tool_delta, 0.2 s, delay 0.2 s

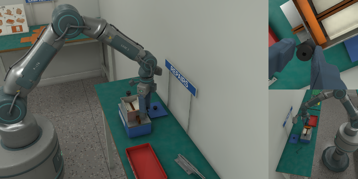R 35 741 1026, -1 100 -1, 45 1 89, 31. Base. Camera 898, -2 53 85, 100 3 0

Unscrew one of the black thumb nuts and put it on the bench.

R489494500499500602500
